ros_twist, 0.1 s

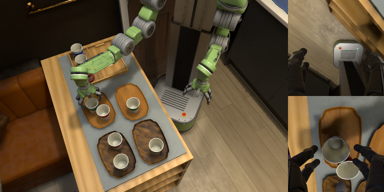R 624 -340 914, 0 0 -100, -81 59 0, 81, tips 18 -48 147, 18 48 147, -18 48 147, -18 -48 147. L 337 193 896, 0 0 -100, 0 -100 0, 126, tips 18 74 147, 18 -74 147, -18 -74 147, -18 74 147. Base. Camera 1089 238 2048, -46 -24 -85, -42 91 -2

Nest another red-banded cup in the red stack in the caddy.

right_twist: {linear: {x: 0.000, y: -0.007, z: -0.055}, angular: {x: 0.00, y: 0.00, z: 0.00}}
right_gripper: {position: 0.074}
right_thumb: {thumb_x: 0.000, thumb_y: 0.000, thumb_z: 0.000}
right_index: {index_x: 0.000, index_y: -0.010, index_z: 0.000}
right_middle: {middle_x: 0.000, middle_y: -0.010, middle_z: 0.000}
right_ring: {ring_x: 0.000, ring_y: 0.010, ring_z: 0.000}
left_twist: {linear: {x: 0.000, y: 0.000, z: 0.000}, angular: {x: 0.00, y: 0.00, z: 0.00}}
left_gripper: {position: 0.126}
left_thumb: {thumb_x: 0.000, thumb_y: 0.000, thumb_z: 0.000}
left_index: {index_x: 0.000, index_y: 0.000, index_z: 0.000}
left_middle: {middle_x: 0.000, middle_y: 0.000, middle_z: 0.000}
left_ring: {ring_x: 0.000, ring_y: 0.000, ring_z: 0.000}
cmd_vel: {linear: {x: 0.000, y: 0.000}, angular: {z: 0.00}}
